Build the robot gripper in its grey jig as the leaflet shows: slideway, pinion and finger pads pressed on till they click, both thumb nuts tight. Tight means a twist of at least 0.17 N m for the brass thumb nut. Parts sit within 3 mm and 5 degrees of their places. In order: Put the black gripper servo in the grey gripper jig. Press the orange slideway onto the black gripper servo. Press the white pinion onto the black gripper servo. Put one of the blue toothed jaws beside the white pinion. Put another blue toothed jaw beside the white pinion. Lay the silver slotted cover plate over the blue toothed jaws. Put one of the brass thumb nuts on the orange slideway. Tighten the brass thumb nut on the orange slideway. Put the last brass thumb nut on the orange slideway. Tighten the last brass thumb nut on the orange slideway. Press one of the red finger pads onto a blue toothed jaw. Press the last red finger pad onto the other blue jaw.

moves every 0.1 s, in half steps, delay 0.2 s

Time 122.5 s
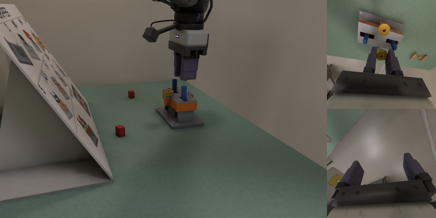C519 R590489435488599492515510598094e676453449 L514544425499600501449499586023e493484347

L499516498
hold
hold
hold
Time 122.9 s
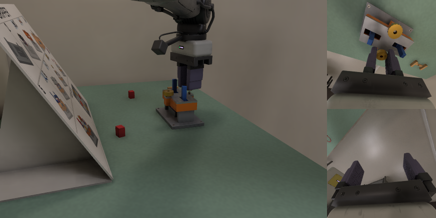C519 R590489435488599492515510598094e676453449 L514547425500600500446500584023e493486347

L500500500
L502504499
L502506499
L500506500
L500506500e501492502
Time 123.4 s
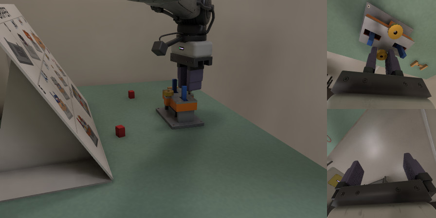C519 R590489435488599492515510598094e676453449 L514548425500600500446500584023e493486347

L500506500e501494506
L500504500
hold
hold
